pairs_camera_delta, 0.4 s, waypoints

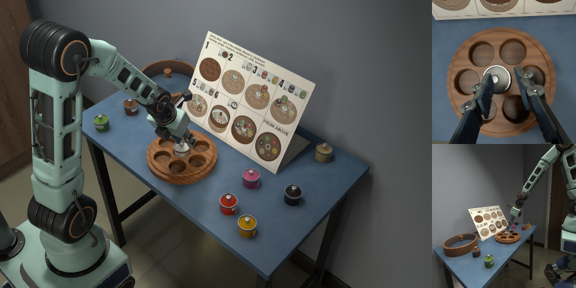R -96 -11 1365, 21 37 91, 88 33 -34, 36. Base. Camera 1053, 0 -71 -71

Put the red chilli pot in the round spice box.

position x=+88 y=+74 z=-112 rotation rx=-0.9 ry=+16.7 rz=+18.6 | base forward=+0 left=+0 turn_left=+0.0
